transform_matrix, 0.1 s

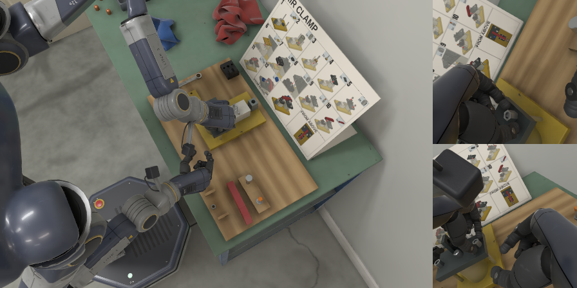R 373 -89 139, 50 73 -47, 82 -57 0, 10, tips 15 29 124, 15 64 125, 6 43 74, -10 40 66, -21 39 59. L 465 -38 117, 8 19 -98, -91 42 1, 10, tips 15 -29 125, 15 -64 125, 6 -44 74, -10 -40 66, -21 -39 60. Base. Camera 267 -411 1049, 16 33 -93, 88 -48 -2
right matrix: 0.267 0.825 0.498 0.373 0.389 -0.565 0.727 -0.089 0.882 0.000 -0.472 0.139; gripper: 0.010; thumb: 0.015 0.029 0.124; index: 0.015 0.064 0.125; middle: 0.006 0.043 0.074; ring: -0.010 0.040 0.066; little: -0.021 0.039 0.059
left matrix: -0.416 -0.905 0.083 0.465 -0.884 0.424 0.195 -0.038 -0.212 0.008 -0.977 0.117; gripper: 0.010; thumb: 0.015 -0.029 0.125; index: 0.015 -0.064 0.125; middle: 0.006 -0.044 0.074; ring: -0.010 -0.040 0.066; little: -0.021 -0.039 0.060
base: 0.000 0.000 0.000

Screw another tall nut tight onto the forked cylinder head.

right matrix: 0.267 0.825 0.498 0.373 0.389 -0.565 0.728 -0.089 0.882 -0.001 -0.472 0.139; thumb: 0.015 0.030 0.124; ring: -0.010 0.040 0.065
left matrix: -0.420 -0.904 0.085 0.465 -0.883 0.428 0.195 -0.038 -0.212 0.007 -0.977 0.116; gripper: 0.009; thumb: 0.016 -0.032 0.124; index: 0.015 -0.063 0.125; middle: 0.006 -0.043 0.074; ring: -0.010 -0.041 0.066
